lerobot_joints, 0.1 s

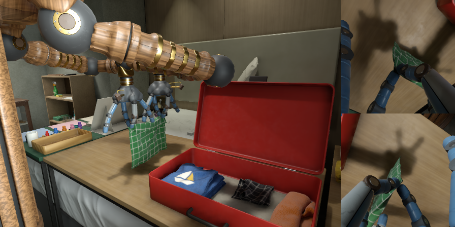R joints 30 74 -94 134 76 -99 27, 426 -15 234, 0 0 -100, 25 97 0, 0, tips 0 -9 178, 116 0 177, 0 10 177, -116 0 177. L joints 24 77 -88 100 78 -94 159, 645 -9 233, 0 0 -100, -11 -99 0, 0, tips 0 9 179, 123 0 175, 0 -10 179, -116 0 177. Torso joints 397. Base. Camera -184 -768 502, 75 63 -23, 64 -77 -4
{"right_j1.pos": 30.2, "right_j2.pos": 74.0, "right_j3.pos": -93.6, "right_j4.pos": 133.6, "right_j5.pos": 75.7, "right_j6.pos": -98.7, "right_j7.pos": 27.2, "right_grip.pos": 0, "right_thumb_x.pos": 0.0, "right_thumb_y.pos": -9.2, "right_thumb_z.pos": 177.5, "right_index_x.pos": 115.9, "right_index_y.pos": -0.1, "right_index_z.pos": 177.3, "right_middle_x.pos": -0.2, "right_middle_y.pos": 9.8, "right_middle_z.pos": 177.3, "right_ring_x.pos": -115.6, "right_ring_y.pos": 0.0, "right_ring_z.pos": 177.2, "left_j1.pos": 24.0, "left_j2.pos": 77.3, "left_j3.pos": -87.9, "left_j4.pos": 100.1, "left_j5.pos": 77.6, "left_j6.pos": -94.0, "left_j7.pos": 159.2, "left_grip.pos": 0, "left_thumb_x.pos": 0.0, "left_thumb_y.pos": 9.2, "left_thumb_z.pos": 179.1, "left_index_x.pos": 122.8, "left_index_y.pos": -0.1, "left_index_z.pos": 174.8, "left_middle_x.pos": -0.1, "left_middle_y.pos": -10.0, "left_middle_z.pos": 179.2, "left_ring_x.pos": -115.6, "left_ring_y.pos": 0.0, "left_ring_z.pos": 177.3, "t1.pos": 396.9, "forward.pos": 0.0, "left.pos": 0.0, "turn_left.pos": 0.0}

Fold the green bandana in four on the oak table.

{"right_j1.pos": 29.0, "right_j2.pos": 73.3, "right_j3.pos": -94.4, "right_j4.pos": 132.9, "right_j5.pos": 74.2, "right_j6.pos": -98.2, "right_j7.pos": 27.7, "right_grip.pos": 0, "right_thumb_x.pos": 0.0, "right_thumb_y.pos": 2.7, "right_thumb_z.pos": 170.0, "right_index_x.pos": 115.6, "right_index_y.pos": -0.1, "right_index_z.pos": 177.5, "right_middle_x.pos": -0.4, "right_middle_y.pos": -7.9, "right_middle_z.pos": 166.3, "right_ring_x.pos": -116.1, "right_ring_y.pos": 0.0, "right_ring_z.pos": 176.7, "left_j1.pos": 25.3, "left_j2.pos": 76.6, "left_j3.pos": -88.5, "left_j4.pos": 100.6, "left_j5.pos": 77.0, "left_j6.pos": -93.7, "left_j7.pos": 158.4, "left_grip.pos": 0, "left_thumb_x.pos": 0.0, "left_thumb_y.pos": -6.5, "left_thumb_z.pos": 169.3, "left_index_x.pos": 128.9, "left_index_y.pos": -0.1, "left_index_z.pos": 170.5, "left_middle_x.pos": 0.0, "left_middle_y.pos": 12.9, "left_middle_z.pos": 164.4, "left_ring_x.pos": -115.5, "left_ring_y.pos": 0.0, "left_ring_z.pos": 177.3, "t1.pos": 396.9, "forward.pos": 0.0, "left.pos": 0.0, "turn_left.pos": 0.0}
